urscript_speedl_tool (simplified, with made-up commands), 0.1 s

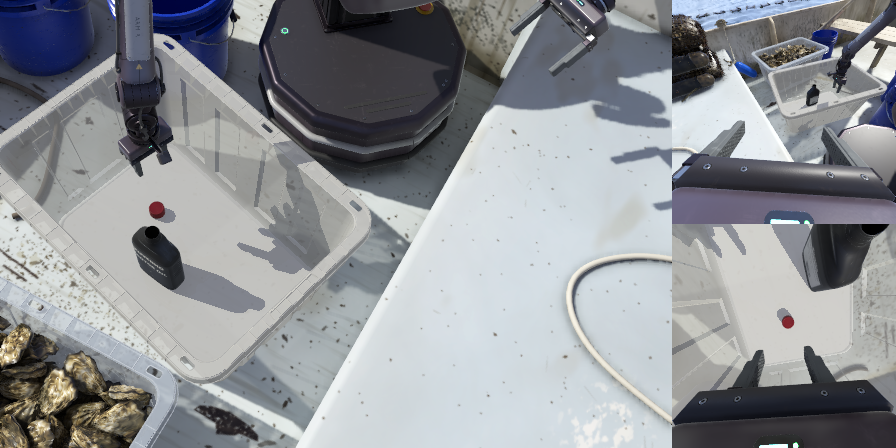R -278 1621 942, 0 100 0, -75 0 -66, 56. L 475 1153 951, -71 51 -48, -47 16 87, 110. Camera 1857, 8 89 44, 100 -9 0

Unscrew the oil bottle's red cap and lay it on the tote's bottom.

right: speedl(in_tool([-0.003, -0.035, -0.225, -0.01, -0.01, 0.27]), a=5)
right: rq_move(125)
left: speedl(in_tool([0.000, 0.000, 0.000, 0.00, 0.00, 0.00]), a=5)
left: rq_move(0)
